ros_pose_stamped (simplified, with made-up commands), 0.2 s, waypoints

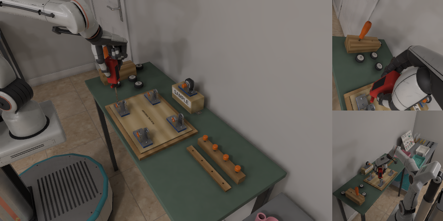R 444 -157 210, 4 -1 -100, 77 63 3, 36, tips 22 37 177, 34 93 178, 9 95 178, -15 61 80, -31 59 72. Base. Camera 202 -1008 665, 39 68 -62, 85 -52 -3
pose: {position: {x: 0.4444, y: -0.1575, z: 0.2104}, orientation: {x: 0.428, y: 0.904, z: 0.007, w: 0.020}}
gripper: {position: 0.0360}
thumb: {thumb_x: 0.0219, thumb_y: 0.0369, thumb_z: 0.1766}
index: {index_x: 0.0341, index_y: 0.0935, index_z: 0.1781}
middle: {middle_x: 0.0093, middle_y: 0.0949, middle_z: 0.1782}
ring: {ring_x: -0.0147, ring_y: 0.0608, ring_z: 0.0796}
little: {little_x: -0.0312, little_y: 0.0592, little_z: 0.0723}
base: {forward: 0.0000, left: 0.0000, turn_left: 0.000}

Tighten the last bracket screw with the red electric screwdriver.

pose: {position: {x: 0.4448, y: -0.1575, z: 0.2070}, orientation: {x: 0.428, y: 0.904, z: 0.007, w: 0.021}}
gripper: {position: 0.0208}
thumb: {thumb_x: 0.0218, thumb_y: 0.0668, thumb_z: 0.1677}
index: {index_x: 0.0323, index_y: 0.0798, index_z: 0.1742}
middle: {middle_x: 0.0077, middle_y: 0.0788, middle_z: 0.1720}
ring: {ring_x: -0.0151, ring_y: 0.0612, ring_z: 0.0791}
little: {little_x: -0.0302, little_y: 0.0586, little_z: 0.0728}
